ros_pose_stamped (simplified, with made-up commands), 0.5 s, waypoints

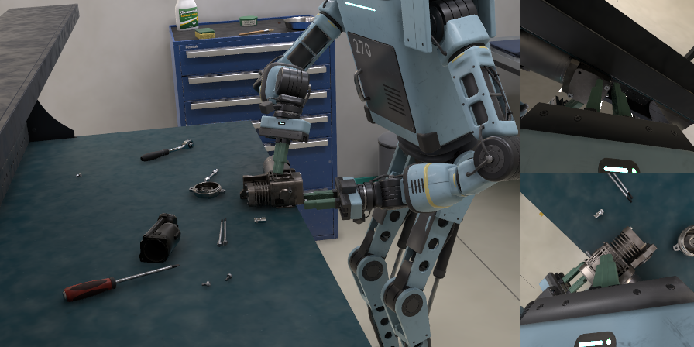R 411 127 91, 32 30 -90, 71 -70 2, 0. L 353 165 11, 97 -24 0, 23 94 -27, 18. Base. Camera 963 1721 697, -28 -90 -34, -95 32 -5
right_pose: {position: {x: 0.4112, y: 0.1268, z: 0.0906}, orientation: {x: -0.898, y: -0.379, z: -0.211, w: 0.078}}
right_gripper: {position: 0.0000}
left_pose: {position: {x: 0.3526, y: 0.1650, z: 0.0111}, orientation: {x: -0.012, y: 0.707, z: -0.179, w: 0.684}}
left_gripper: {position: 0.0179}
base: {forward: 0.0000, left: 0.0000, turn_left: 0.000}

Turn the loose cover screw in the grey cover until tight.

right_pose: {position: {x: 0.4114, y: 0.1260, z: 0.0797}, orientation: {x: -0.899, y: -0.380, z: -0.205, w: 0.074}}
left_pose: {position: {x: 0.3525, y: 0.1646, z: 0.0107}, orientation: {x: 0.060, y: 0.705, z: -0.108, w: 0.698}}
left_gripper: {position: 0.0000}
